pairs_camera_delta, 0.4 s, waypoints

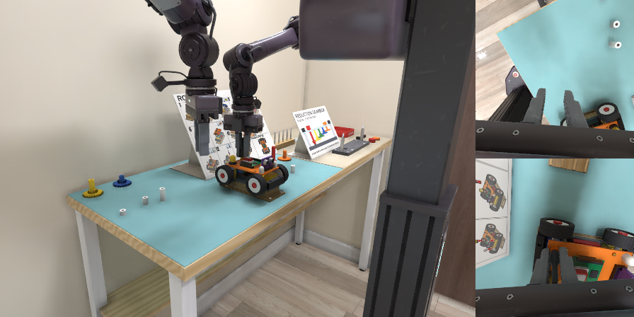R 15 -16 964, -1 96 29, 91 13 -41, 13. L -80 -23 701, -1 96 29, -35 -28 90, 27. Base. Camera 364, 1 -96 -29

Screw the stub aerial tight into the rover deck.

R: position x=+0 y=+1 z=+0 rotation rx=-0.1 ry=+48.2 rz=+14.6 grip=-13 | L: position x=+0 y=+0 z=+0 | base forward=+0 left=+0 turn_left=+0.0
